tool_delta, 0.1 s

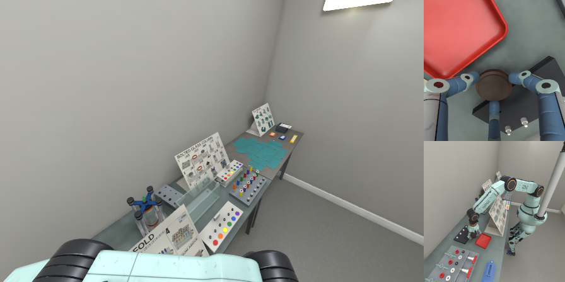R -535 779 68, -6 100 6, -89 -8 45, 53, tips 0 -35 146, 28 17 146, -31 18 145. Base. Camera 804, 0 53 85, 100 0 0

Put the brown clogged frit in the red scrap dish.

R499501488503501497485t500511497i487490495m510494498 B500500500
